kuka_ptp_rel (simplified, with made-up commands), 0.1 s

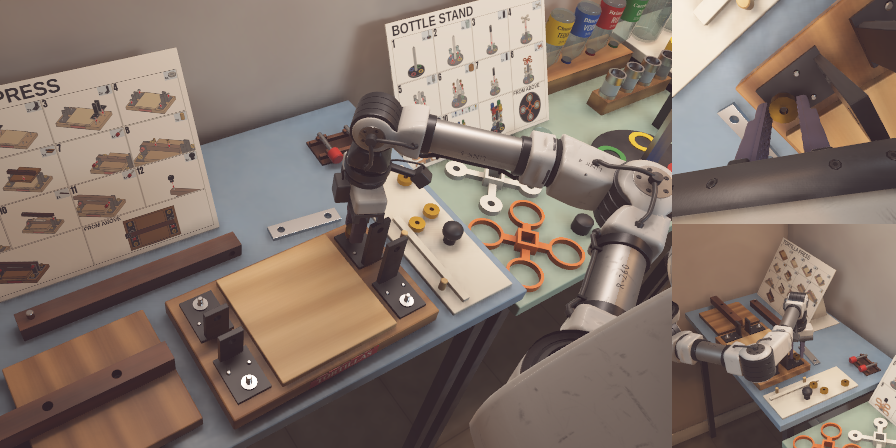R joints 65 96 -88 111 -83 90 158, 696 -70 863, 0 0 -100, -93 36 0, 27. Torso joints 563. Base. Camera 145 398 1666, 53 -41 -74, -50 -86 12

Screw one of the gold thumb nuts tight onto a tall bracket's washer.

PTP_REL {A1 0.05, A2 0.02, A3 0.06, A4 0.08, A5 0.02, A6 0.02, A7 0.04}
GRIP(42.0)
